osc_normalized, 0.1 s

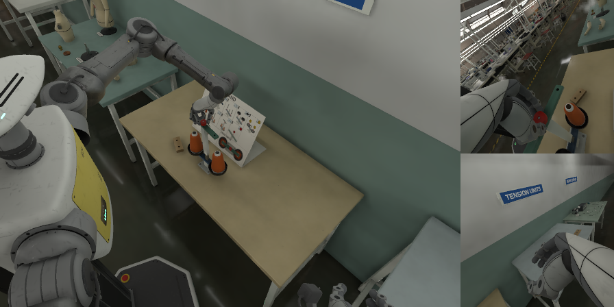R 564 -427 638, 51 57 -65, 74 -67 0, 36, tips 14 24 134, 26 77 136, 7 77 135, -11 43 71. L 510 424 325, 0 0 -100, 96 -29 0, 21, tips 15 -31 134, 25 -68 135, 8 -68 135, -11 -47 60. Base. Camera 307 -472 1192, 22 60 -77, 94 -35 0

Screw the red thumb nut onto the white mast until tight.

[0.000, 0.000, 0.000, 0.000, 0.000, 0.000, 0.31, 0.000, 0.000, 0.000, 0.000, 0.000, 0.000, 0.000, 0.000, 0.000, 0.000, 0.000, 0.000, 0.000, 0.000, 0.000, 0.000, 0.000, 0.000, 0.74, -0.006, 0.081, 0.019, 0.002, -0.038, 0.013, 0.005, -0.044, 0.013, 0.000, 0.000, 0.000, 0.000, 0.000, 0.000]
